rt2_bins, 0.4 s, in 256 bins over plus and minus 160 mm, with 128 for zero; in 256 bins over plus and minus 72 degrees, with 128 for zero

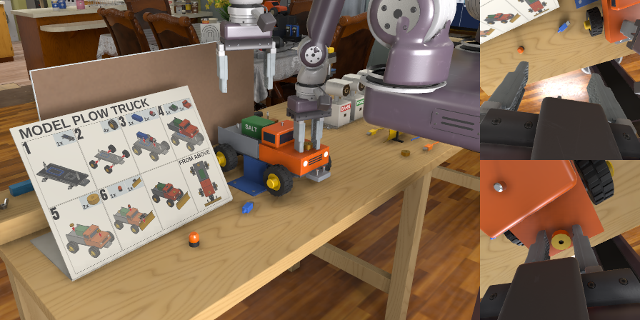R 348 51 929, 1 0 -100, -37 -93 0, 35. L 375 232 1108, 1 0 -100, -50 -87 -1, 85. Base. Camera -259 852 1329, 66 -63 -40, -69 -72 -2

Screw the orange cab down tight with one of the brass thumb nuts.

0 128 127 128 128 128 208 160 128 128 128 128 128 128 24 128 128 128
